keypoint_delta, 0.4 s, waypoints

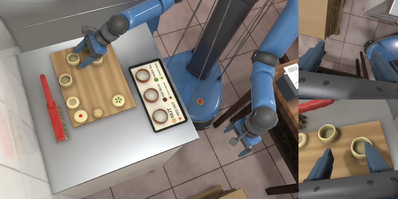R -185 1015 585, -70 65 -31, -40 0 92, 65. L 436 1004 243, -5 99 -12, -41 9 91, 94. Base. Camera 1986, 9 92 37, 99 -10 0

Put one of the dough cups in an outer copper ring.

R472504515494501507500499509
